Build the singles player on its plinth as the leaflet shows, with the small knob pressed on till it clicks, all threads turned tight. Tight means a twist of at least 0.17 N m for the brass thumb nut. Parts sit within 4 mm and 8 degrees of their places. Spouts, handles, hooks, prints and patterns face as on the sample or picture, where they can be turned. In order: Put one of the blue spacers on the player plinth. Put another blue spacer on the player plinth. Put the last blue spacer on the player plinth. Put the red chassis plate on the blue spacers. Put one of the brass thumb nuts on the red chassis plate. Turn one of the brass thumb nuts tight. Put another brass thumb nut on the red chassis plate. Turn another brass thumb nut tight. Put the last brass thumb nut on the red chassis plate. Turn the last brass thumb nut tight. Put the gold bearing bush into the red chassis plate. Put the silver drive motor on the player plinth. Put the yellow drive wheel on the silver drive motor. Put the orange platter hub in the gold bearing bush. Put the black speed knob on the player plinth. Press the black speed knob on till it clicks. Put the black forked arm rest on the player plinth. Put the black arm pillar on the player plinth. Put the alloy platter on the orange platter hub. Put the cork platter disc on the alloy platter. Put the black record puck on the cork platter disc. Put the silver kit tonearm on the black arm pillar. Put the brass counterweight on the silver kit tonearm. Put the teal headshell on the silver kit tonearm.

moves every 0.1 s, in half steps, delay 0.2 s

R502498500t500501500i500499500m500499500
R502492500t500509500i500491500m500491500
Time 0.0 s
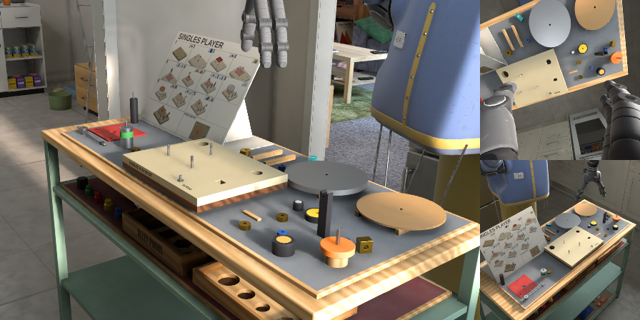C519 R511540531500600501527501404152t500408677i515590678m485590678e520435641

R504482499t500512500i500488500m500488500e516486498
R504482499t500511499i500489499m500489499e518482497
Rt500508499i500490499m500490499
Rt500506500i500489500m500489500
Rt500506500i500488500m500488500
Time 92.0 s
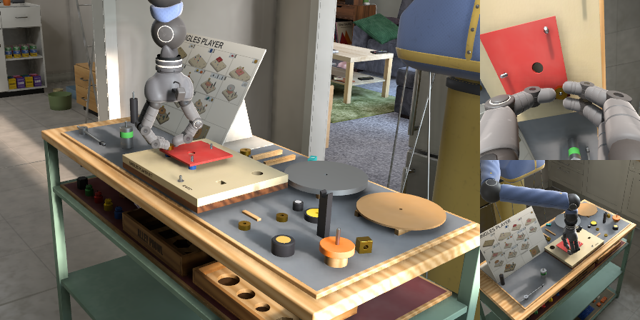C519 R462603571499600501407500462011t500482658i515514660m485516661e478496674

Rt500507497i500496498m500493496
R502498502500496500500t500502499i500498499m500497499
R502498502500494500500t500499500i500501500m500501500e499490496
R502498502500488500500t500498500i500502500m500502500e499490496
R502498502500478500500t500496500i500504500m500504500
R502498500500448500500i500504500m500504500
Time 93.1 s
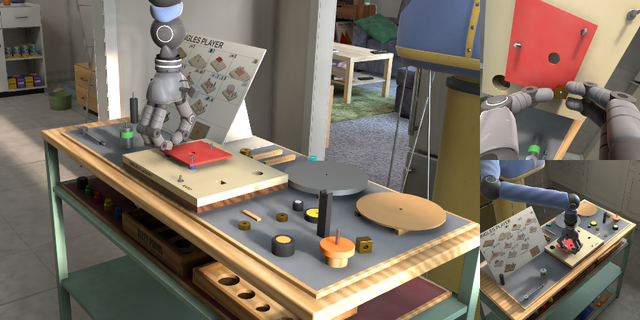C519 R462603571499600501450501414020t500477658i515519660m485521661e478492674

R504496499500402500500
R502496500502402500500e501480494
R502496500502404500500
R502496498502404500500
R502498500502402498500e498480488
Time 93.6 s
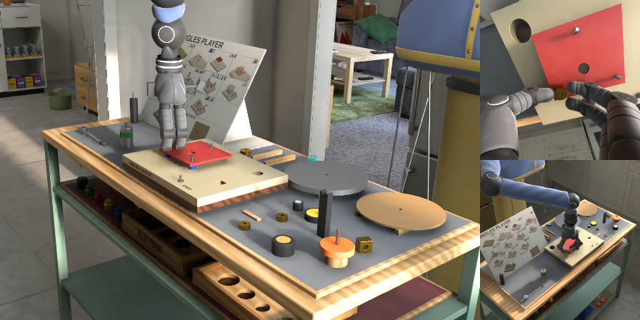C519 R462603571499600501539502408019t500478658i515520660m485520660e478486673

R502496500502402498500
R504496499500402500500
R504496499500404500500e501478492
R504496501502402500500
R504496497502402500500
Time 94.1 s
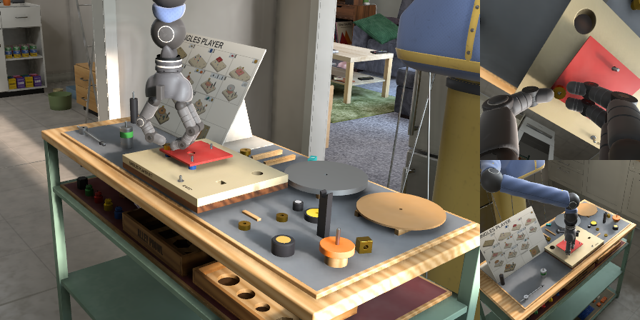C519 R462603571499600501597501476019t500478658i515520660m485520660e478480671

R504498499502402500500
R504498497500402500500e502476488
R504498499500404500500
R502496500502402500500
R502496502502404500500
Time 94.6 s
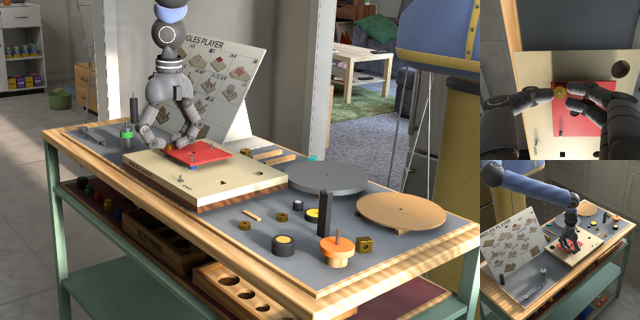C519 R462603571499600501577500563019t500478658i515520660m485520660e478473668

R504496499502402498500e503476483
R504496499502402498500
R502496500500404500500
R502496500500402500500e504476487
R502496500500402500500
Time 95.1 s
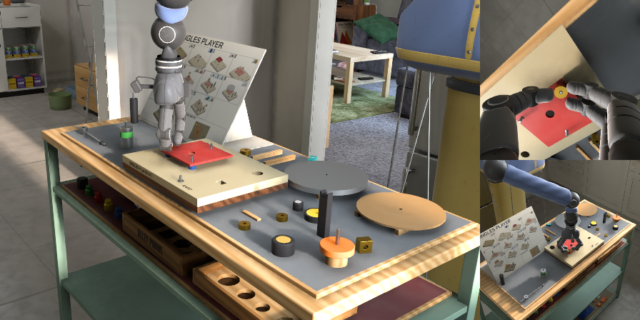C519 R462603571499600502496498600019t500479658i515520660m485520660e479466665

R504496499502402500500
R504496499502402500500e508470474
R504496497500400500500
R504496499500426500500
R504496501500466500500
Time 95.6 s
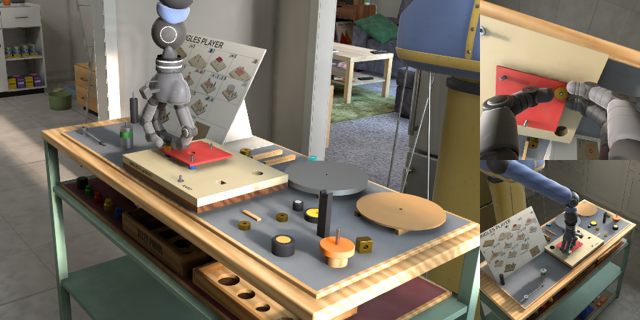C519 R462603571499600501417498556019t500479658i515520660m485520660e481457660

hold
hold
Ri500499500m500499500
R502496498500504500500t500505500i500495500m500495500
R502496498500506500500e495524505
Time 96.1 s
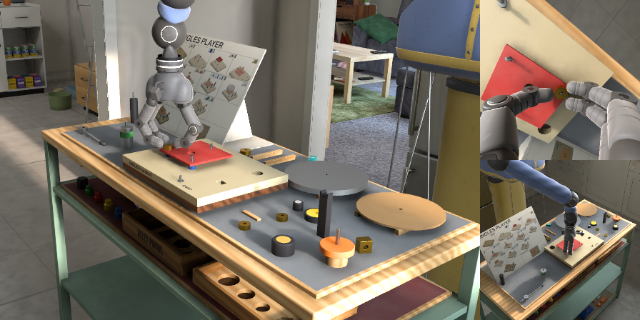C519 R462603571499600501406498535019t500479658i515520660m485520660e482454659

R504498499500512500500i500495500m500495500e492534513
R504498501500524500500t500499500i500495500m500499500
R502498502500556500500i500495500m500500499
R504500501500586500500i500495500
R505500503500598500500t500499500i500495500
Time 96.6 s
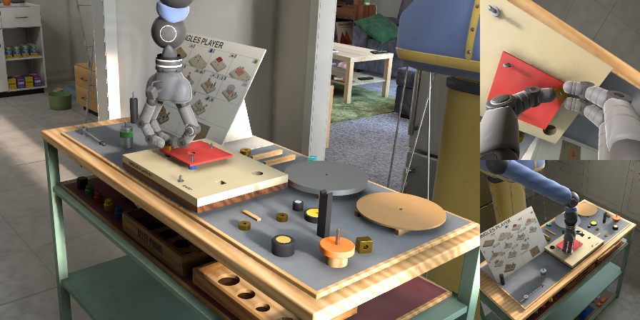C519 R462603571499600501413499549012t500482659i515514660m485518661e481458661

R507498503500600502500t500501500i500498500
R509498503498600502500t500504499i500498499m500497499
R508500501498600500500t500507497i500496497m500494498
R509500503500598500500t500510495i500493496m500492497e497532505
R508500501500598500500e498528500
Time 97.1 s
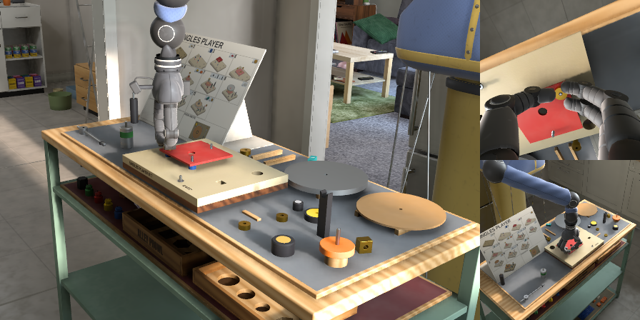C519 R461603571499600501485499599010t500481659i515510660m485517660e479467666

R510500500500594500500e498518502
R510500500498590502500e498518502
R510500498500588502500e498524500
R510500498500592500500e498532500
R510500498498596500500e499532504
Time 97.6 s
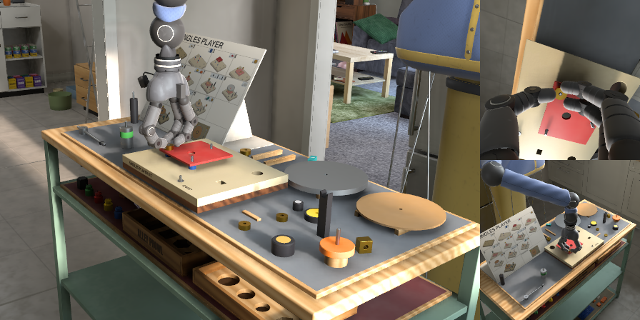C519 R461603571498600501567500575010t500481659i515510660m485517660e478472669

R510500498498598500500
R508500497500598500500
R508500497500598500500
R508500497500598502500
R508500497498600502500
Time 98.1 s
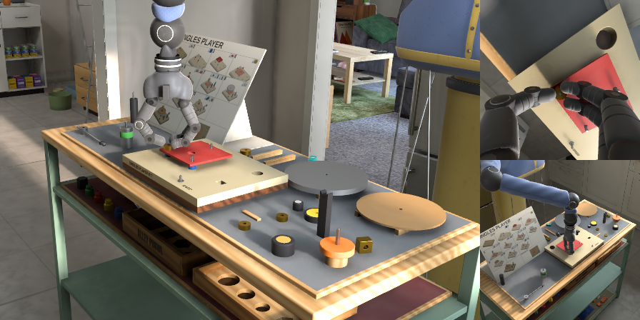C519 R462603571499600501600501494009t500481659i515510660m485517660e478479671

R505500495498598500500e500522500
R506500497498598500500
R503500495500598500500
R504500497500598500500e502522500
R504500497498598500500
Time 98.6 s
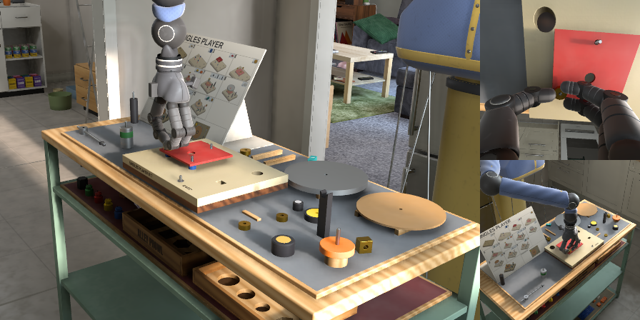C519 R462603571499600501555502417009t500481659i515510660m485517660e478485673

R504500497498600502500
R502500498498598502500
R502500498498596500500e500520498
R502500500498596500500
R502500500500598500500
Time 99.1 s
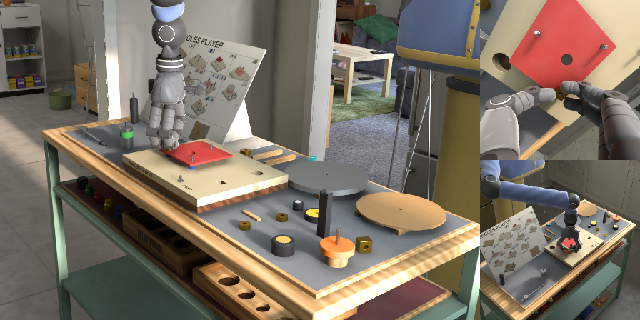C519 R462603571499600501466500406009t500481659i515510660m485517660e478491674

R502500502500598500500
R502500502498580502500e502518502
R502500502498540502500
R503500504500512500500
hold
